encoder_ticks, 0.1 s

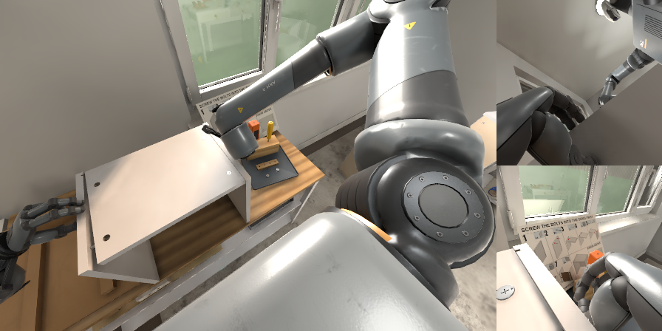R joints 104 74 -118 126 -136 68 -24, 517 -215 1046, 39 25 -89, 54 -84 1, 0, tips 15 42 105, 24 51 108, 6 44 69, -13 41 61. L joints 37 74 -77 83 18 88 45, 472 227 1093, 0 -94 -35, 0 35 -94, 50, tips 17 -13 124, 27 -79 124, 6 -80 125, -13 -40 67. Torso joints 767. Base. Head -33 54. Camera 112 -40 1518, 50 -32 -80, -54 -84 0
3229,2886,709,3480,500,2818,1776,0,15,42,105,24,51,108,6,44,69,-13,41,61,2466,2895,1175,2989,2252,3052,2559,50,17,-13,124,27,-79,124,6,-80,125,-13,-40,67,767,0,0,2048,1678,2657

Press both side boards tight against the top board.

3228,2879,712,3478,503,2821,1779,0,17,42,106,24,51,108,6,44,69,-13,41,61,2466,2892,1177,3000,2252,3039,2557,50,17,-13,124,26,-79,124,6,-80,125,-13,-40,67,767,0,0,2048,1678,2657
